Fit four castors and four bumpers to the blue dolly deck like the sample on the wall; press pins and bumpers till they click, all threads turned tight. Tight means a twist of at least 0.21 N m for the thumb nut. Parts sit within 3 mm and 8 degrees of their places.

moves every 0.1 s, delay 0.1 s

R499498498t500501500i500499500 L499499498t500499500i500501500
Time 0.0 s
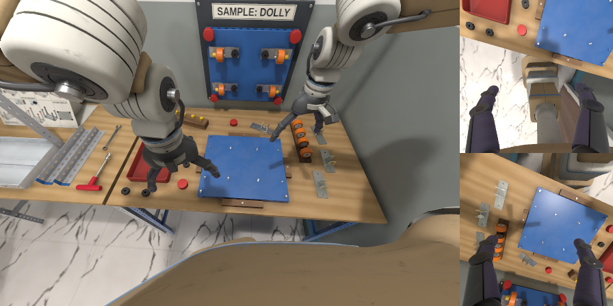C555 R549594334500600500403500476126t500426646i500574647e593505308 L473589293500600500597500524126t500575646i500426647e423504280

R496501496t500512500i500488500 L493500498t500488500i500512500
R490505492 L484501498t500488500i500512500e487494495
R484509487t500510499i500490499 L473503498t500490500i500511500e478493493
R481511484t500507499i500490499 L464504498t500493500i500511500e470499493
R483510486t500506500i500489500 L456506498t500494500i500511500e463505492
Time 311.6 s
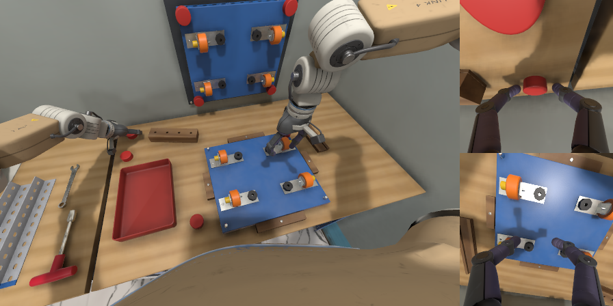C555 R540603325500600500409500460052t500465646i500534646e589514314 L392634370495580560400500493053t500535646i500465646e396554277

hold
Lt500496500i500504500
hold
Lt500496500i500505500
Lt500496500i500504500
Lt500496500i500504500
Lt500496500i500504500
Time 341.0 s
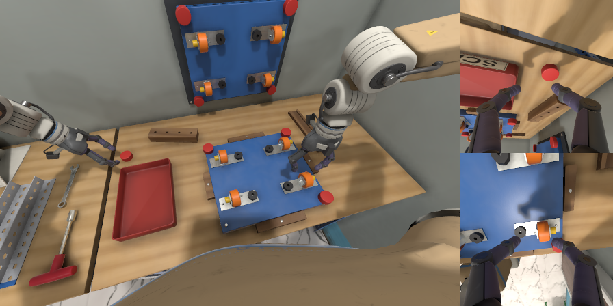C555 R557609312502600491600499507053t500465646i500535647e603518308 L397619333533592522446500584052t500534646i500466647e377532265

R468488523505500502500 L499512519502498498500
R475490518503500501500 L500512512
R481492514 L501510506
R490495506 L501505501
L501500499
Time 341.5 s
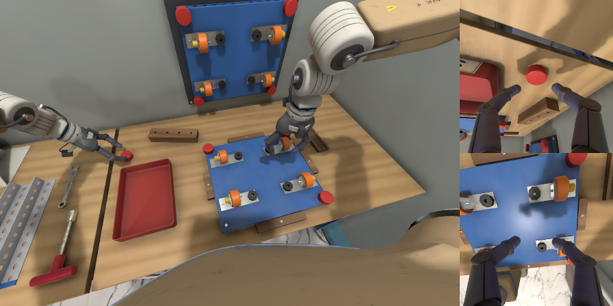C555 R540603325501600499600499507053t500465646i500535647e588512313 L396627342536590524443500582052t500534646i500466647e385540272

hold
R501499499
hold
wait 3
R501499499
R502499499
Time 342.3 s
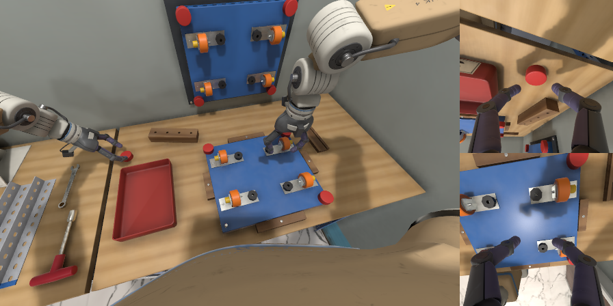C555 R540603325500600500600500507053t500465646i500535647e587512313 L397627342536590525443500582052t500534646i500466647e385541272

L500499497
hold
L501498498
hold
L501499498
L501503498
L501508498
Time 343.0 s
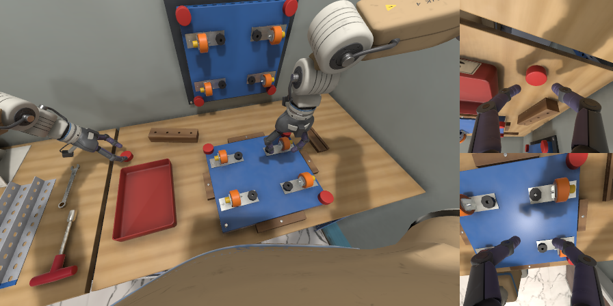C555 R540603325500600500600500507053t500465646i500535647e588512313 L396627342536590525443500582052t500534646i500466647e385541272

L501510498
L500510498
L500508498
L501506498
hold
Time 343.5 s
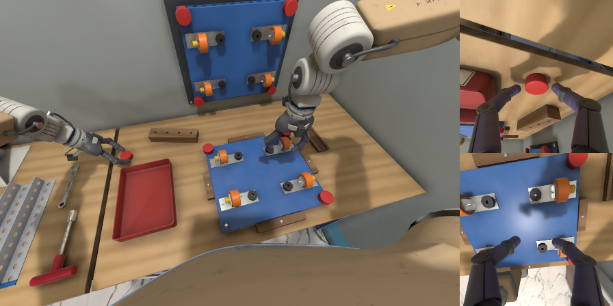C555 R540603325500600500600500507053t500465646i500535647e588512313 L396633342536590525443500582052t500534646i500466647e387545273

hold
hold
Lt500496501i500505500
hold
Lt500495500i500505499
Lt500494500i500506500
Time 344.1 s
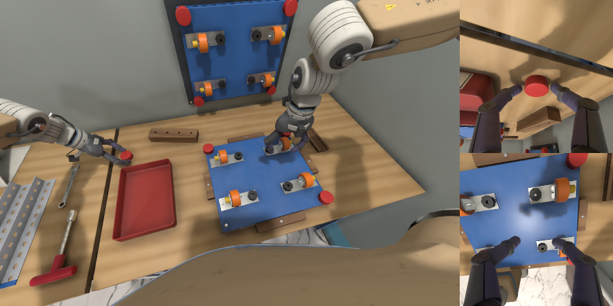C555 R540603325500600500600500507053t500465646i500535647e588512313 L396634342536590525443500582046t500531646i500469647e387545273

L501499498t500494500i500505500
Lt500495500i500505500
Lt500483494i500525491
Lt500467484i500547474
Lt500457473i500558456
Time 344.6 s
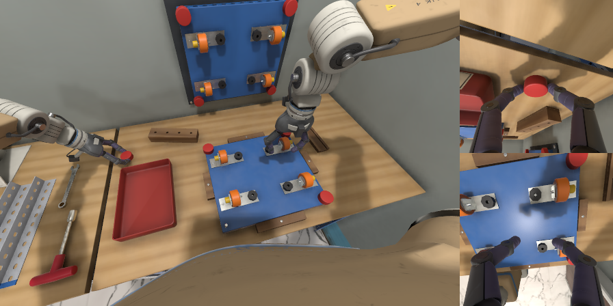C555 R540603325500600500600500507053t500465646i500535647e588512313 L396634342536590525443500582036t500526646i500473647e387545273

Lt500460476i500556460
L501493498500501500500t500466482i500551468
L502484498500502500500t500472487i500545476
L505477495500504501500t500478491i500538482
L511472492500507502500
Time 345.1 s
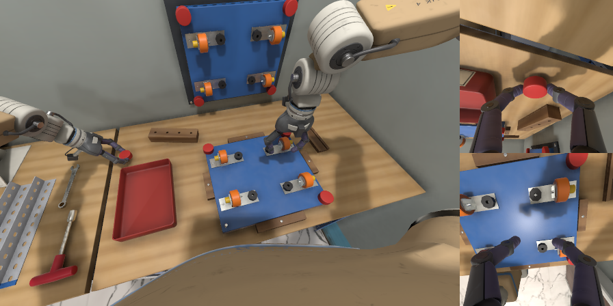C555 R540603325500600500600500507053t500465646i500535647e588512313 L397631342536590524445500583033t500523645i500473646e387544273

L517473487500510503500
L524478483499511504500t500474489i500541480
L531486479499514504500t500480493i500534486
L538491476499517504500t500481493i500532487
L545495471499521504500
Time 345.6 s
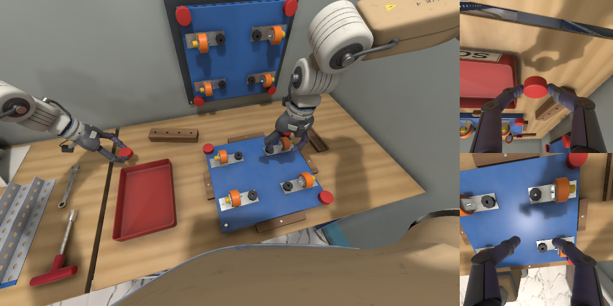C555 R540603325500600500600500507053t500465646i500535647e588512313 L407620335534592518461497592034t500524645i500474646e382532270

L550497468498526505500t500478492i500535485e514486510
L552497467498530505500t500481493i500532487e522485515
L553497466497531503500t500476490i500538482
L553498466497531502500
L552498467497532501500t500481493i500532487
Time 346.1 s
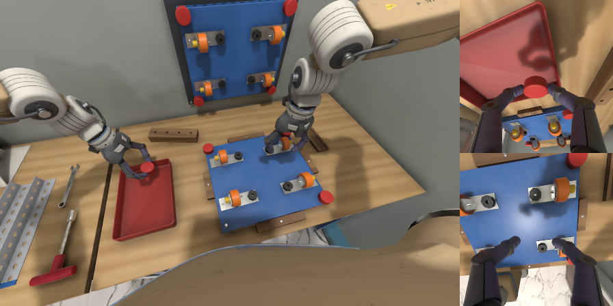C555 R540603325500600500600500507053t500465646i500535647e588512313 L433619318530595499509498600034t500525645i500474646e389525274

L554498466497533499500
L553497466496531498500
L552497466496530497500
L551498467496528496500
L552498466496527496500
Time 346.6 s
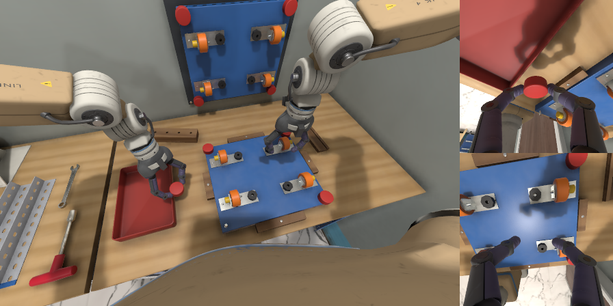C555 R540603325500600500600500507053t500465646i500535647e587512313 L460618300524594477563503578034t500525645i500474646e408522283

L551498467496524495500
L549499468497520495500
L543500470497515496500
L535501476498510497500t500478492i500535485
L529504480499506497500t500481493i500532487
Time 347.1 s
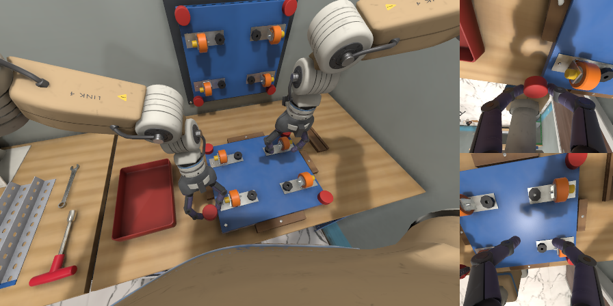C555 R540603325500600500600500507053t500465646i500535647e587512313 L485618284518591463588502548034t500525645i500474646e430525287

L519507486
L509509493
L502508497
L499504498
hold
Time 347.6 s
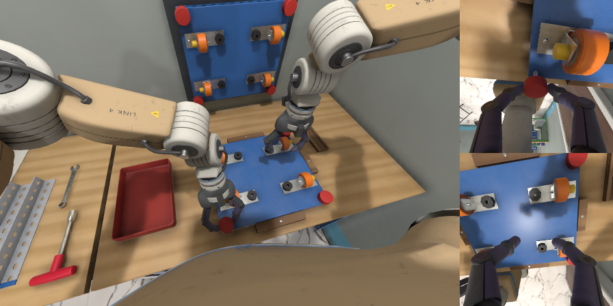C555 R540603325500600500600500507053t500465646i500535647e587512314 L496623276518590460591500541034t500525645i500474646e438529287

hold
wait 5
L499499499
L498499500
hold
L498499499
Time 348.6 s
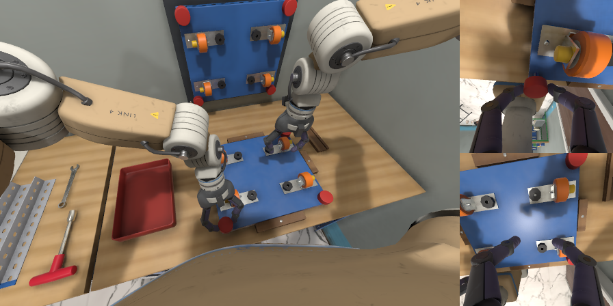C555 R540603325500600500600500507053t500465646i500535647e587512313 L496623277518590460591500541034t500525645i500474646e437529287

hold
hold
L500501499500500501500
L500503500500500502500
L500503500
